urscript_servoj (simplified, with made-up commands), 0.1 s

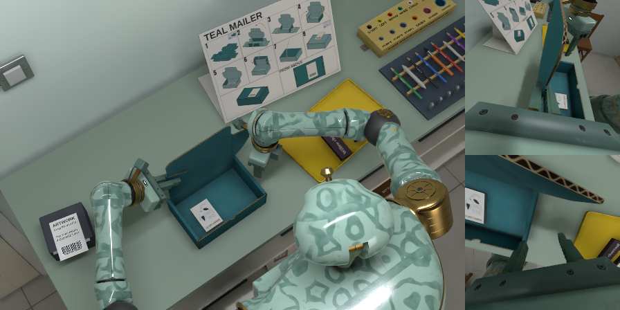R joints 61 31 -68 101 103 -121 72, 450 -141 113, 1 0 -100, 52 -85 1, 61. L joints 49 32 -42 81 124 -84 -44, 522 97 173, 1 -84 -54, -100 1 -4, 6. Torso joints 383. Base. Camera -100 333 1570, 38 -26 -89, -57 -82 -1
right: servoj([1.0649, 0.5474, -1.1802, 1.7583, 1.8052, -2.1106, 1.2509])
right: rq_move(114)
left: servoj([0.8544, 0.5598, -0.7395, 1.4067, 2.1704, -1.4690, -0.7621])
left: rq_move(241)
set_torso([0.383])
set_base([0.000, 0.000, 0.0000])

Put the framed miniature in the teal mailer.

right: servoj([1.0066, 0.6849, -1.1123, 1.8086, 1.8013, -2.0901, 0.9844])
left: servoj([0.8553, 0.5590, -0.7473, 1.4035, 2.1573, -1.4700, -0.7560])
set_base([0.000, 0.000, 0.0001])
